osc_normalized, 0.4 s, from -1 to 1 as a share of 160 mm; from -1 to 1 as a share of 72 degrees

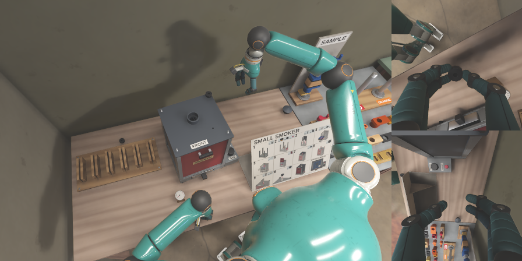R 537 -237 386, 1 0 -100, 98 -22 1, 35, tips 0 -27 145, 12 25 147, -12 25 147. L 296 172 61, 0 0 -100, 78 63 0, 17, tips 0 17 145, 12 -17 146, -12 -17 146. Base. Camera 154 310 1109, 40 -31 -86, -60 -80 1

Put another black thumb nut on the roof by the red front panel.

[0.000, 0.000, 0.000, 0.000, 0.000, 0.000, 0.45, 0.000, 0.000, 0.000, 0.000, 0.000, 0.000, 0.000, 0.000, 0.000, 0.093, -0.180, 0.534, -0.001, 0.000, 0.072, 0.96, 0.000, 0.007, 0.003, 0.000, -0.007, 0.002, 0.000, -0.006, 0.003, 0.000, 0.000, 0.000]
